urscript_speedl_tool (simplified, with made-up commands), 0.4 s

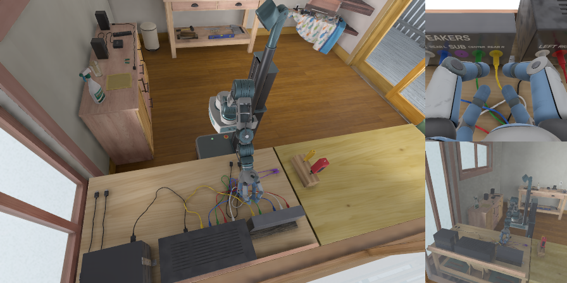R 260 962 321, 18 64 -75, -79 54 28, 34, tips 0 -27 158, 27 0 157, 0 27 158, -27 0 158. Base. Camera 1083, 5 82 57, 100 -7 0

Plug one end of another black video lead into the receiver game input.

speedl(in_tool([-0.030, 0.032, -0.055, 0.00, 0.00, 0.00]), a=5)
rq_move(181)
set_thumb([0.000, -0.017, -0.001])
set_index([0.020, 0.000, 0.000])
set_middle([0.000, 0.016, 0.002])
set_ring([-0.021, 0.000, 0.000])
set_base([0.000, 0.000, 0.000])
